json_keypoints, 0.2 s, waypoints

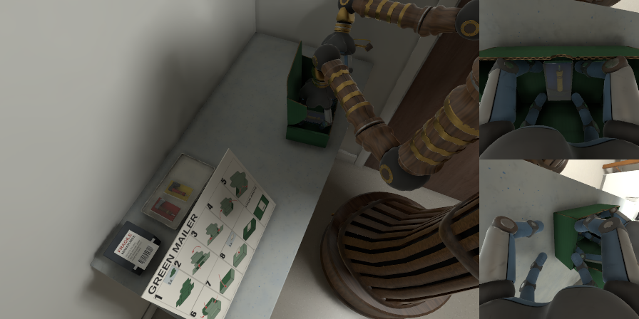R 605 45 68, -44 47 -77, 15 88 45, 89, tips 0 -54 179, 54 0 179, -1 55 179, -54 0 179. L 521 172 25, 0 0 -100, -100 5 0, 89, tips 0 55 178, 55 -1 178, 1 -54 178, -54 1 178. Base. Camera -21 723 972, 47 -19 -86, -48 -88 -7
{"right": {"points": [657.7, -11.5, 160.4, 597.0, -2.7, 43.7, 613.5, 92.9, 93.1], "thumb": [0.0, -53.7, 178.7], "index": [54.1, 0.2, 178.9], "middle": [-0.5, 54.7, 178.7], "ring": [-53.8, 0.1, 178.9]}, "left": {"points": [521.0, 173.1, 145.4, 466.3, 175.2, 25.4, 575.5, 169.8, 25.3], "thumb": [0.0, 54.6, 177.8], "index": [54.7, -1.0, 178.5], "middle": [1.3, -54.4, 178.4], "ring": [-54.1, 0.8, 178.1]}, "base": [0.0, 0.0, 0.000]}

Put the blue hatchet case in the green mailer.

{"right": {"points": [653.1, -9.2, 153.1, 596.0, 4.2, 38.4, 609.7, 87.1, 79.4], "thumb": [0.0, -53.9, 178.8], "index": [44.7, -4.9, 177.8], "middle": [-4.5, 49.4, 177.8], "ring": [-53.1, 0.3, 179.0]}, "left": {"points": [520.8, 173.1, 155.2, 466.1, 175.3, 35.1, 575.9, 170.2, 35.3], "thumb": [0.0, 55.2, 177.7], "index": [54.5, -1.1, 178.5], "middle": [1.1, -54.5, 178.3], "ring": [-53.8, 0.9, 178.1]}}
